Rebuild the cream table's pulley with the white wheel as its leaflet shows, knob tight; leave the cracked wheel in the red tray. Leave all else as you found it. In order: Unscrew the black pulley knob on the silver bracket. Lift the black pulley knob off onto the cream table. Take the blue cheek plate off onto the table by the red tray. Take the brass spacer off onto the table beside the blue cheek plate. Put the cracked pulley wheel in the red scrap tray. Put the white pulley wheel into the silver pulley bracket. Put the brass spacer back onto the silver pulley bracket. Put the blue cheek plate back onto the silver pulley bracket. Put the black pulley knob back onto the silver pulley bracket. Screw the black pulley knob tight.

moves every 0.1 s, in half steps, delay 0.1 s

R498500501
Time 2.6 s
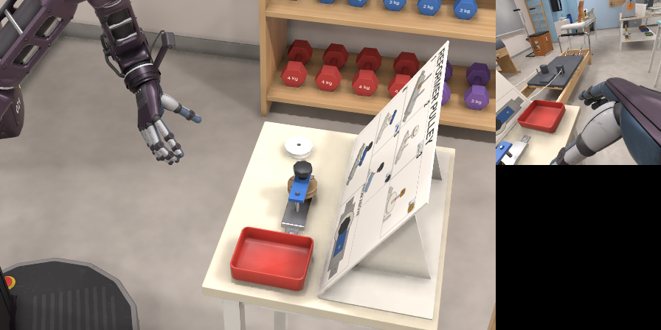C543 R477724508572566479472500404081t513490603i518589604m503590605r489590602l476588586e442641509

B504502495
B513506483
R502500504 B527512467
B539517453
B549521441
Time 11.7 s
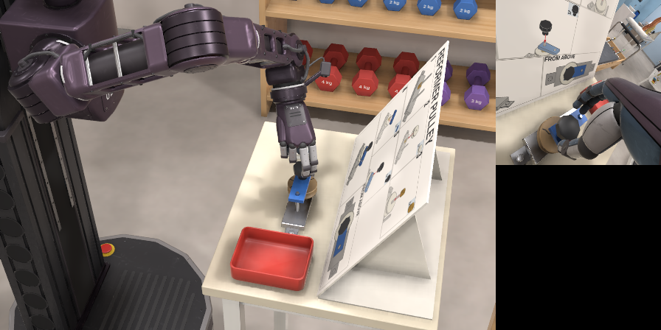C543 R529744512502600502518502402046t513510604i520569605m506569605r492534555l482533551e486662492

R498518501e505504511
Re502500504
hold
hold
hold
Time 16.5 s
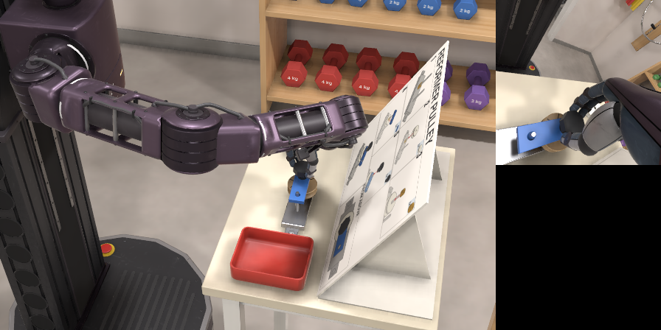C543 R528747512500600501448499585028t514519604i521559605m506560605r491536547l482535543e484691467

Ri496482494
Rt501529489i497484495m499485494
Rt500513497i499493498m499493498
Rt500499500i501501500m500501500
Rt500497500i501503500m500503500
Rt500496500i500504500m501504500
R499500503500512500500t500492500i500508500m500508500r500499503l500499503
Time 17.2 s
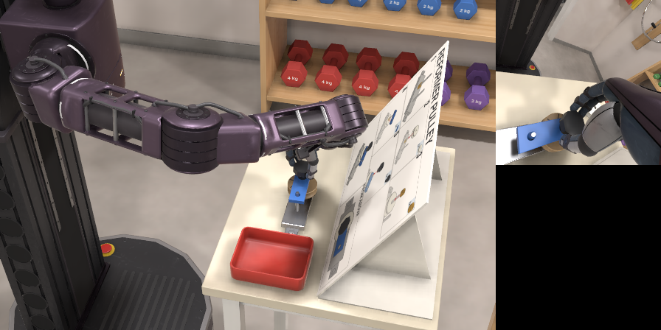C543 R528747512500600500448500585034t513516604i521562605m506563605r491536547l482535543e484690467

R499498503500530500500t500494500i499505500m500506500e484490479
R498498501500564500500t499498500m499502500r500499505l501499505
R498498501500596500500i499500500m499499500l500500503e448468440
R498498501500614500500l500500502
R497496503502616499500r500500502l500500501e448438459
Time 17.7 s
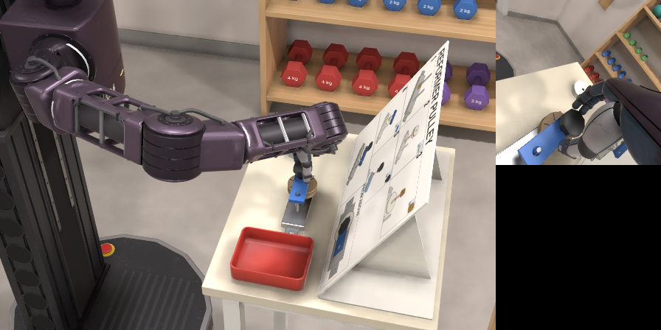C543 R529747512500600499497501600044t513511604i520567605m505568605r491535552l481534548e478687459

R498496505504592498500l501500501
R498496505502560499500r500500502
R499500503500540500500l500500501
R499500503500534500500
R499498503499534498500r500499501e502438536
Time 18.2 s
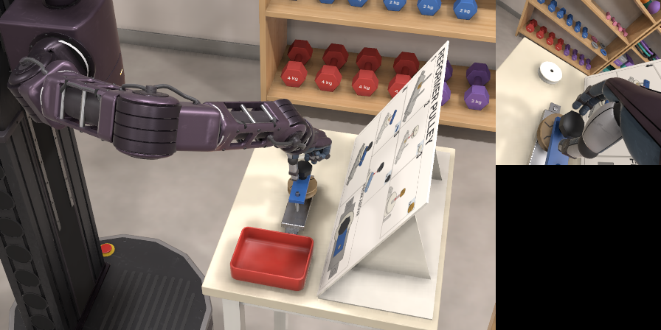C543 R529747512500600500557500582044t513511604i520567605m505567605r491534554l482534549e471673456

R499498503499534498500
R498498501498534501500e502452536
R498500501498534501500e500480515
R498500501500534500500e497492503
R499498503502536499500
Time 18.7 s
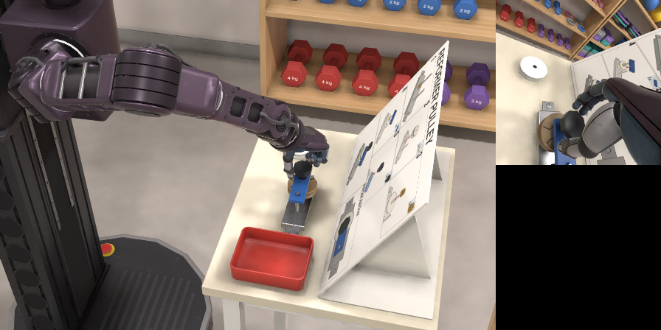C543 R528747512500600500578500562044t513511604i520567605m505567605r491534555l481534549e471661464

R500498504500536500500
R501498502500536500500e496542467
R501498502500536500500e498544470
R501500502500542500500e503546477
R499500503500570500500
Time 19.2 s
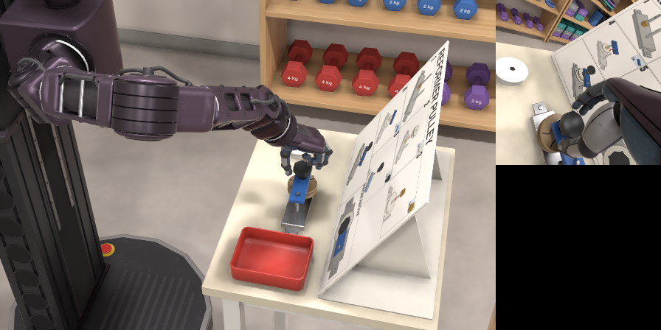C543 R528747512500600500594500535044t513511604i520567605m505567605r491534555l481534549e470668458

R499500503500600500500
R500498504499614498500e553500562
R500500504498618501500e558470595
R499500503498620501500e552442626
R498500501498620501500e543440639
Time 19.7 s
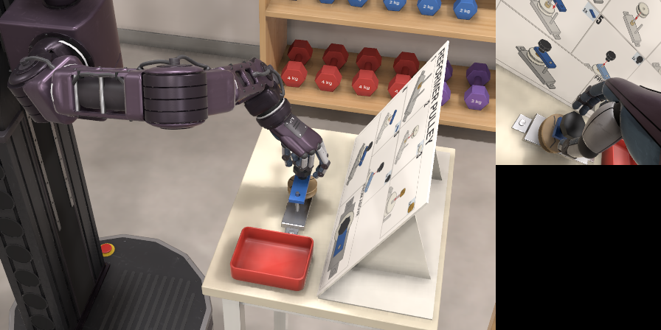C543 R529747512499600501580501440044t513511604i520567605m505567605r491534555l481534549e482668475

R498496501497620499500e534464623
R498496501498616501500e524482612
R498498501499606503500e519496590
R500498504500584500500e514504564
R500498504500548500500
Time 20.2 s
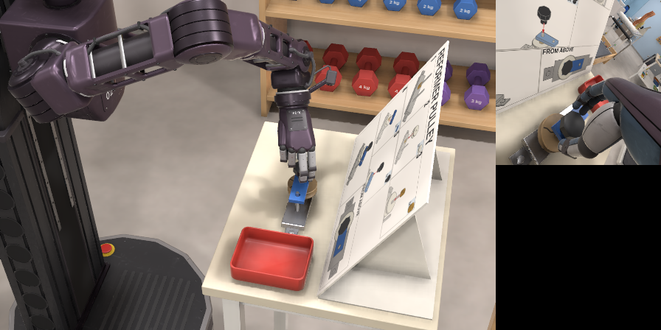C543 R528747512500600501505501400044t513511604i520567605m505567605r491534555l481534549e488663497

hold
hold
hold
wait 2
R496500502
hold
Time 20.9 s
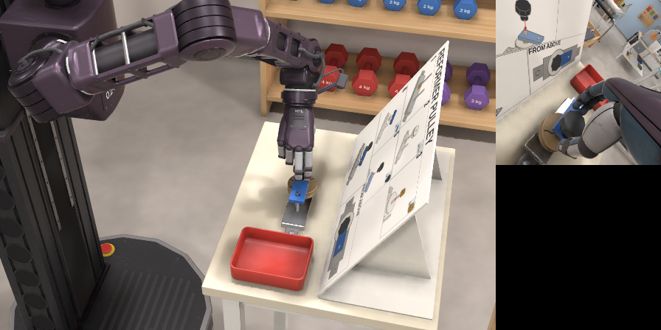C543 R529747512500600501491501400044t513511604i520567605m505567605r491534555l481534549e489664500

hold
R498498501t500501500i500499500m500498500l501499501
R499498498t500505500i500495500m500495500
Ri500495500m500495500
Rt500505500i500495500m500495500
Rt500504500i500495500m500495500
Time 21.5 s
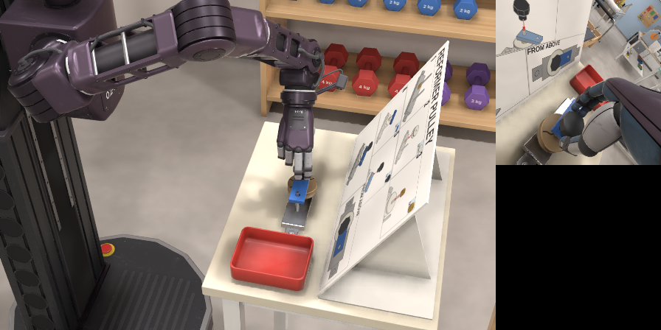C543 R528747512500600501492501400035t513515604i520563605m505563605r491533555l482533550e489663500

Rt500499500i500495500m500495500
Ri500494500m500499500
R499500503500486500500t501508499i499497499m500497499
R499500503498464501500t501516497i499494498m500493497r500500498l500500498
R499500503497430499500t501521495i499491497m500490496l501500498e482472484
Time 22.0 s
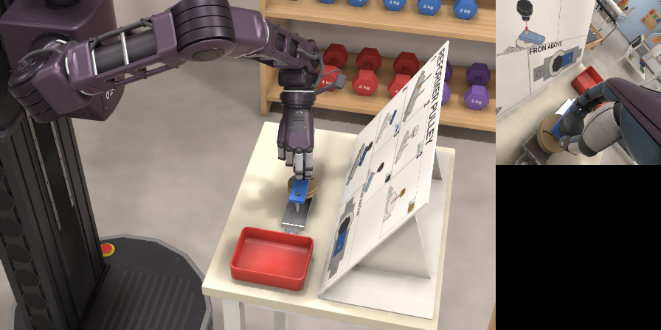C543 R528747512500600500498500400031t513516605i520559606m505560606r491533555l482533550e488663500

R499500503500400500500i499490497r500500497l501500498e477476451
R498498501500386500500i499490498m500490497l501500498e474494411
R498498501500382500500r500500498e471508393
R499500503500382500500r500500498l500500498e464528376
R497500503500382500500e456562358
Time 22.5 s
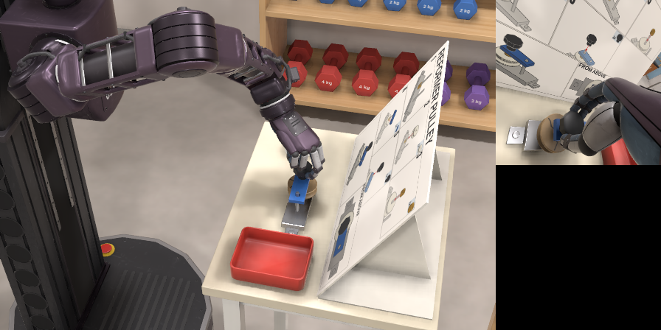C543 R528747512500600500577500436029t513517604i520559605m505559605r492533552l483533547e483660485

R496500502502382499500r500500498l500500498e445586354
R497500499502384499500e442568386
R497500499500394500500i499489497r500501498l500501498
R498500501500406500500
R496500502501416502500
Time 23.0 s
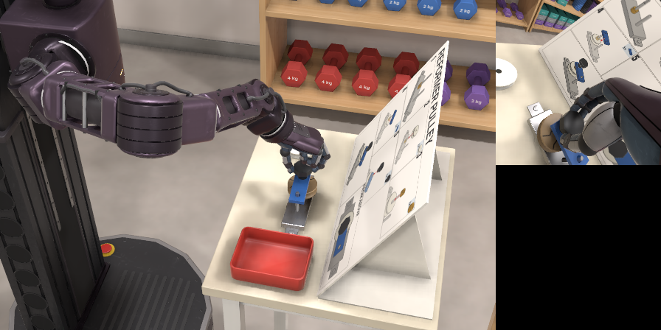C543 R528747512500600499596500530029t513518604i521559605m505559605r492534549l482534544e471673457

R497500499501428502500e491494495
R500500500500438500500r500501499l500501499e493534479
R500500500500440500500
R499500498501434502500
R499500498501420502500
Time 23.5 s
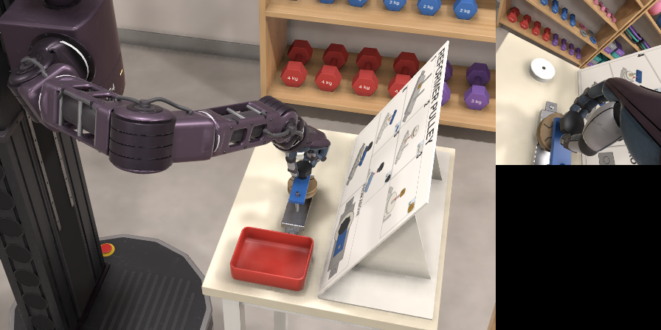C543 R528747512500600499561501579029t513518604i521559605m505559605r492535548l482535543e469677453

R499500498501406502500t499519495r500501499
R499500498501394502500
R500500500501388502500e557540556
R498500501501400502500e556512563
R498500501500420500500e548490560
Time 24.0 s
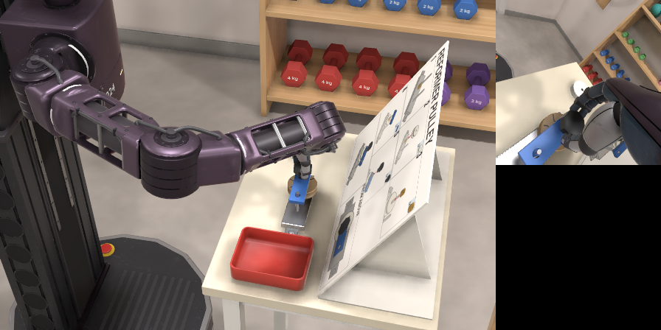C543 R528747512500600500479500598029t513518604i521559605m505560606r492536547l482535543e477693457

R500500500498454501500
R500500500498480501500
hold
hold
Rt501514497i498491498m500490497
R500500500498504501500t500505499i499496499m500496499
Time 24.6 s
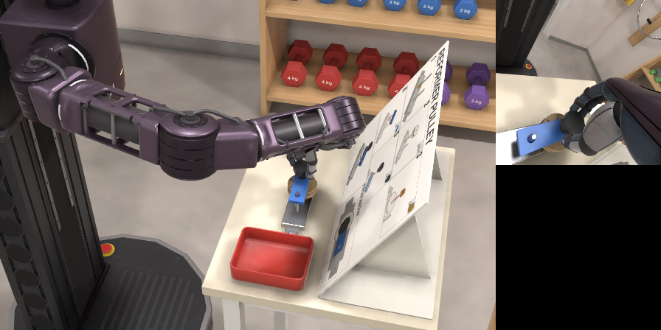C543 R528747512500600501452500588029t512518604i521559605m505560606r492536547l482535543e483692466

R500498500498518501500t500499500i500501500m500501500
R500500500498536501500t500497500i500503500m500503500e481488476
R500500500499570498500t500496500i500505500m500504500
R499500503499600498500t501494500i500506500m500506500r500498502l500500501e446468441
R499498503500616500500t501496500i499505500m500504499r500498505l500498504
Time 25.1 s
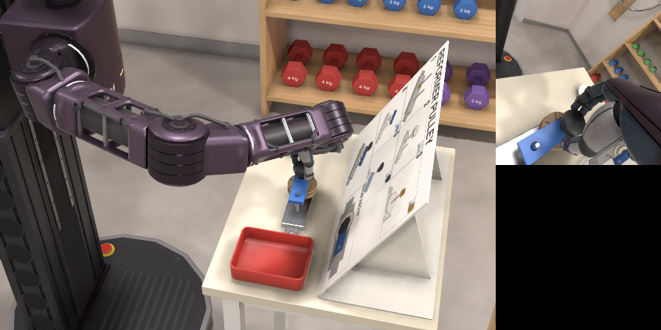C543 R529747512501600499485501599037t512514604i521564605m506565606r492536547l482535543e479690461

R497496503502616499500i499502500r500499505l500499503e451432467
R498496505504588498500m499500500r500500503l501499505
R498496505504558498500m500499500r500500502
R500498504502540499500m500499500r500500502l501499503
R499498503500536500500e500434530
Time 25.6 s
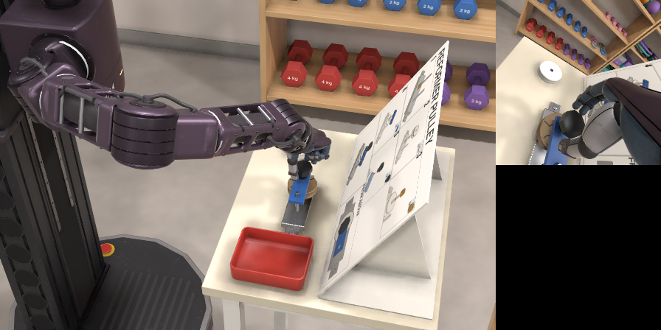C543 R528747512500600500557500582043t513511604i520567605m505567605r492534553l482533549e470676454

R497498503500536500500r500500502l500500501
R498498501498536501500e509434551
R498500501498536501500e503460532
R496500502501538502500e500492504
R499500503502540499500
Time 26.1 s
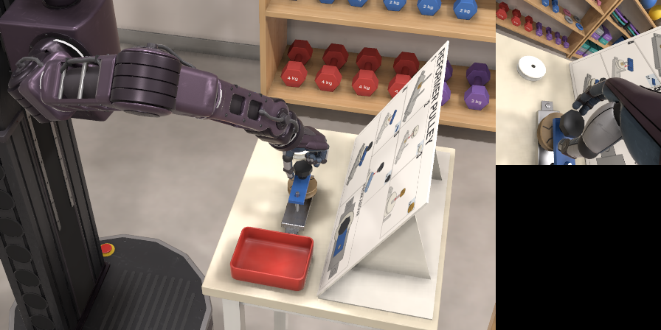C543 R528747512500600499580501560043t513511604i520567605m505567605r492534555l482533550e471661463

R501498502500540500500e496542467
R503498501499542498500
R501498502499542498500e501544478
R499498503500556500500e510546487
R499500503500586500500
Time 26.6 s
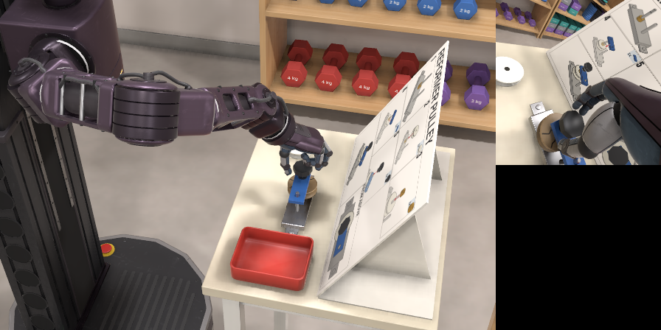C543 R528747512500600500596500528043t513511604i520567605m505567605r492534555l482533550e471669458

R499500503500608500500e547508549
R500500504499616498500e557478582
R500500504498618501500e556448615
R499498503498620501500e546434637
R498496501498620501500e535452631
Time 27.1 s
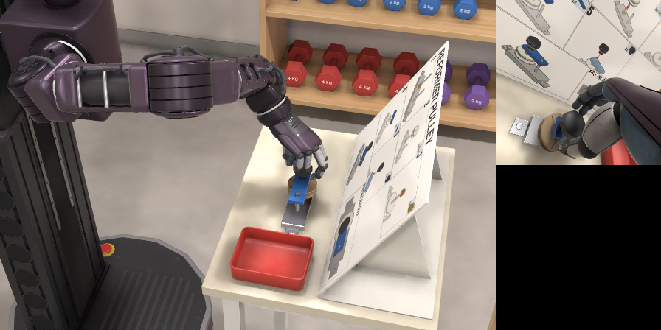C543 R528747512500600501578501438043t513511604i520567605m505567605r492534555l482533550e481669472

R498498501497620499500e529476616
R498498501498608501500e522492597
R499498503498590501500e515496581
R499498503500560500500
R499498503500528500500
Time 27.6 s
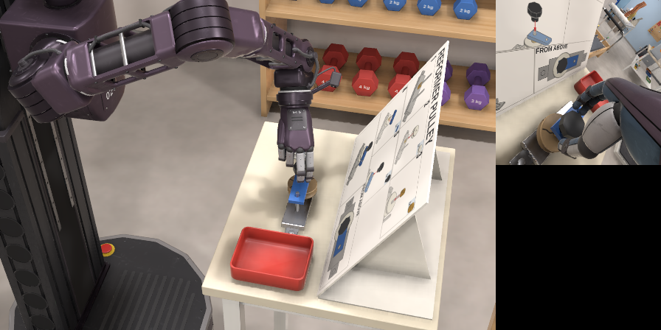C543 R528747512500600500498500400043t513511604i520567605m505567605r492534555l482533550e488663498

hold
hold
hold
Rt500505500i500495500m500495500
R501498502
Rt500505500i500495500m500495500
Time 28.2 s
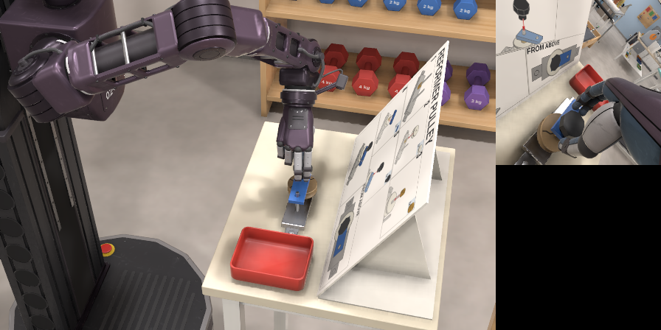C543 R528747512500600500491500400038t513513604i520565606m505564605r492534555l482533550e489663500

Rt500504500i500494500m500495500
Rt500504500m500495500
R498500501499498498500t500499500m500501500
R499500503499484498500t500507499i499497499m500497499
R499500503500464500500t501515497i499494498m500493498r500500498l500500498e490482498
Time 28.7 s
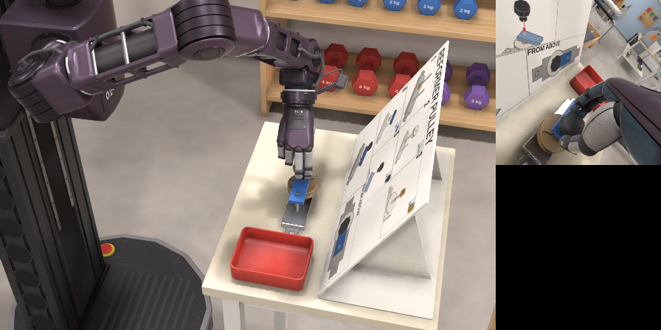C543 R528747512500600500493500400032t513515605i520560606m505561605r492534555l482533550e489663500

R499500503500430500500t501520495i499491498m499490497
R498500501498402501500i499490498r500500497l501500498e478480444
R498498501500384500500t501519495i499490498m500490497l501501498e477502401
R498500501500382500500r500500498e473518381
R498500501500382500500t500519495r500500498l500500498e465538369
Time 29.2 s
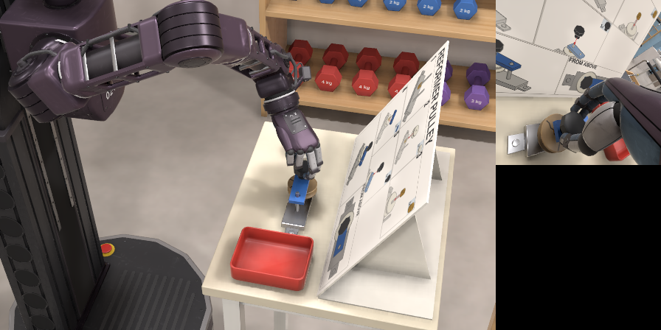C543 R528747512500600500563500422029t514518604i520559605m505560605r492534552l483533547e484660490

R499500503500384500500e457564360
R498500501500382500500r500500498l500500498e445578363
R497500499500384500500
R497500499500394500500
R498500501501406502500t499519495r500501498l500501499
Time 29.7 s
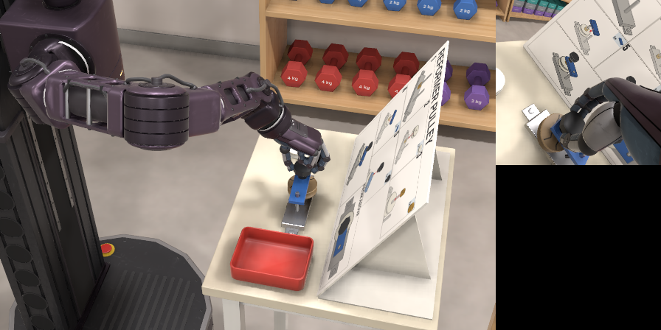C543 R528747512500600499599500513029t514518604i520559605m505560605r492534549l482534545e473672459

R497502499501416502500
R499500498502428499500e491492495
R502500499502438499500
R502500499500442500500r499501499l500501499
R502500499500438500500
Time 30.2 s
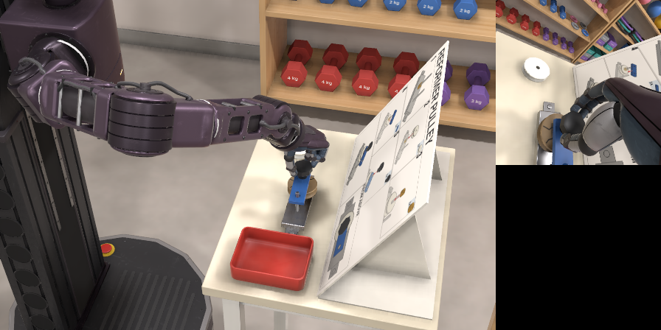C543 R528746512500600499569500572029t514518604i520559605m505560605r492535548l482535544e469672455

R501502497499422503500
R502500499501408502500
R500500500501396502500e544558531
R500500500501388502500
R500500500501398502500t497518495i499489497r500501500
